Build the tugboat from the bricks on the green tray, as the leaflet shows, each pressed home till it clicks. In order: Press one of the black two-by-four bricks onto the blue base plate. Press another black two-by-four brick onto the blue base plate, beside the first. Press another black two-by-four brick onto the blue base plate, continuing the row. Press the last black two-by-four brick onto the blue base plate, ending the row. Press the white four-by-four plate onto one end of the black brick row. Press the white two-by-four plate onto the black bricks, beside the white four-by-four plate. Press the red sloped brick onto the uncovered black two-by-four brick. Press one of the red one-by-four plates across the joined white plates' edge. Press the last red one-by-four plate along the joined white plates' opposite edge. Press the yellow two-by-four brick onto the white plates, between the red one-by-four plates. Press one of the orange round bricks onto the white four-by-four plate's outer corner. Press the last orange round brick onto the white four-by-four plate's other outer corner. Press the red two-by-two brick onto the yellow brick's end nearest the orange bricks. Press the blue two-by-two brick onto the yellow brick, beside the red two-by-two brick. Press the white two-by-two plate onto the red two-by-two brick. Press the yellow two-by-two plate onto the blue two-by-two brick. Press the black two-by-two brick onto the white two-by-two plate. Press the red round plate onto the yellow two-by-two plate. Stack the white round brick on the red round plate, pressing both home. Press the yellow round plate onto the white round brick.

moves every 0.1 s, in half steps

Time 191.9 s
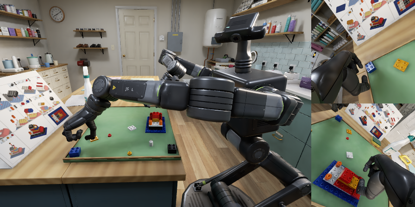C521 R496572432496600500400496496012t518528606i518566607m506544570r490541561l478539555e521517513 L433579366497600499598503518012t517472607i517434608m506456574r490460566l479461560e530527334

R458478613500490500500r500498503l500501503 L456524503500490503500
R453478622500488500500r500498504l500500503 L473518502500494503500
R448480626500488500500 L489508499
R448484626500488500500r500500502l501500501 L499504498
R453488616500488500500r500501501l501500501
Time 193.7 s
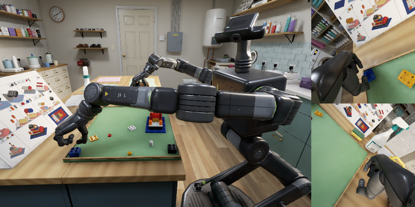C521 R474568484496600499402496478012t518528606i517566607m506543574r490540566l479539560e550534550 L427583366495600499597505522012t517472607i517434608m506456574r490460566l479461560e526532342

hold
L503498495
R503498497
Re502492499 Le498500501
hold
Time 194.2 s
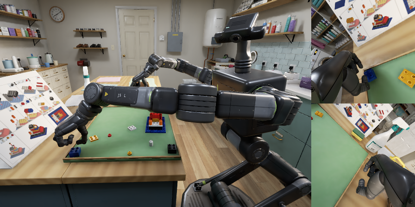C521 R474568484496600499402496479012t518528606i517566607m506543574r490540566l479539560e550533550 L427583366495600499597505522012t517472607i517434608m506456574r490460566l479461560e527532341

L503504500
L503516500499498498500
L504526499
L504528499
L503522497
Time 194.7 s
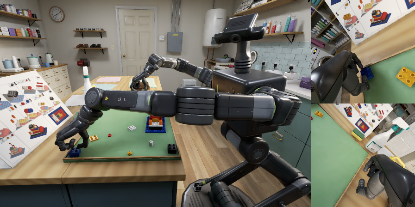C521 R474568484496600499402496479012t518528606i517566607m506543574r490540566l479539560e550533550 L427589366496600499597504523012t517472607i517434608m506456574r490460566l479461560e526534341

L503516497
L503508497e498500504
hold
L502502499
hold
hold
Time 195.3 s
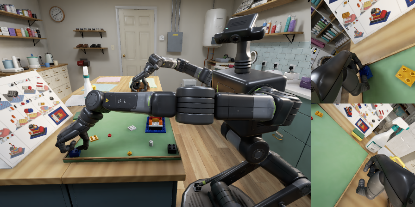C521 R474568484496600499402496478012t518528606i517566607m506543574r490540566l479539560e550533550 L427590366496600499597504523011t517472606i517434608m506456574r490460566l479461560e526534342

Lt501496500i501505500
hold
Li500505500
Lt500501500i500502500
Lt500498499i500503498r500500499l500500499
Lt501495498i501506497m500500497r500500497l500500498
Lt501491497i501507496l501500497
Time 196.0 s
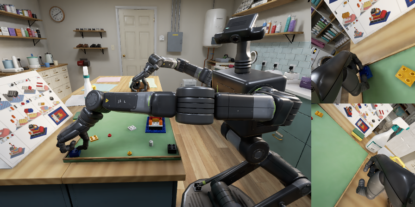C521 R474568484496600499402496479012t518528606i517566607m506543574r490540566l479539560e550533550 L427590366496600499597504523008t517470606i518438608m506456573r490460565l479461559e526534342

Lm500500497r500500497
Lt501493497m500500497r500500497l501499497
Lm500500497r500500497
Lm500500497r500500497l500500498
Lm500500497r500500497l500500498
